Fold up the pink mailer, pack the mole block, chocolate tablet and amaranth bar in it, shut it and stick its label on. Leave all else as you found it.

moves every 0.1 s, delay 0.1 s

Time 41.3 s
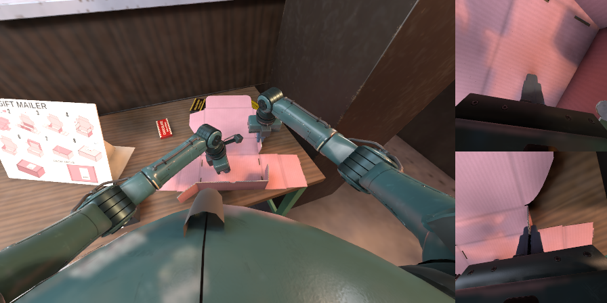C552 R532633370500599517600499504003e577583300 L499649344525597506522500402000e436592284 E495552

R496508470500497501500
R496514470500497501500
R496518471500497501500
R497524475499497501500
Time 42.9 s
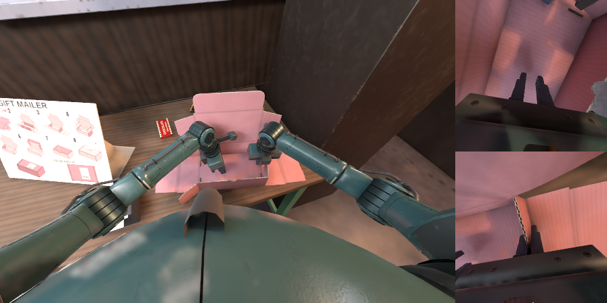C552 R531647355498598521600501506003e584591289 L491642343527596507523501403030e424592282 E495552

L452485497501498492500
L449489498502498491500
L448491500502498492500
L450492503501498492500
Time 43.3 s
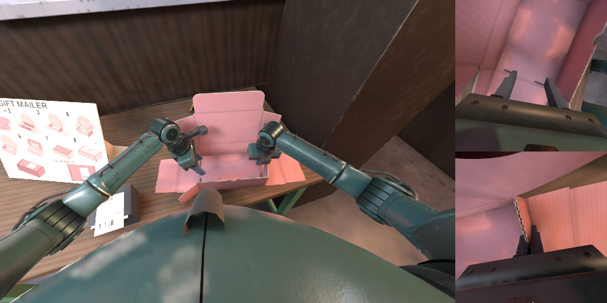C552 R531648355498598521600501506003e584591289 L470635342538592511526501404060e406592272 E495552

L452493509501498492500
L460495523502497492500
L470497537502497492500
L482498540502498493500
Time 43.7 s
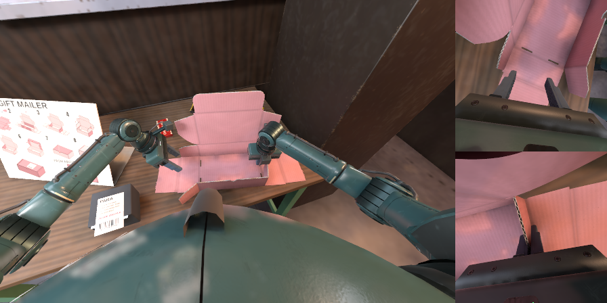C552 R531648355498598521600501506002e584591289 L451632348548587516530501405060e400589270 E495552

L489500535501499495500
L495501521501499497500
hold
hold
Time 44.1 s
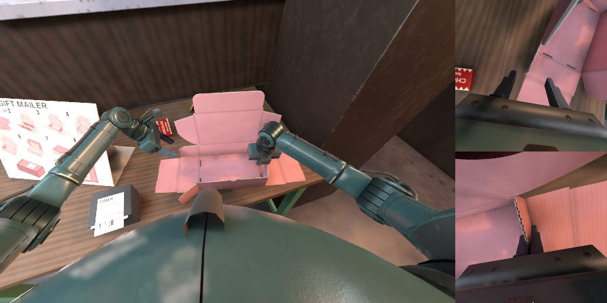C552 R531648355498598521600501506002e584591289 L447631359554583518531500405060e403587276 E495552

hold
hold
hold
L500502502
L500503503
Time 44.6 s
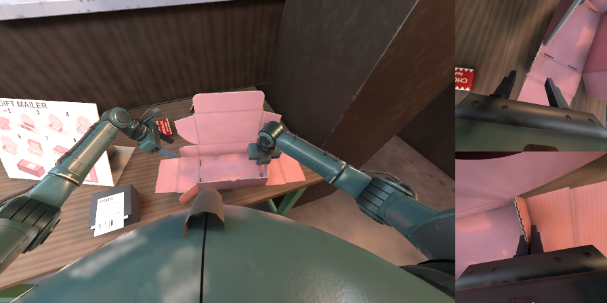C552 R531648355498598521600501506002e584591289 L447632359553583518532500405060e403587276 E495552

hold
hold
hold
L512513501
L523524500499498500500
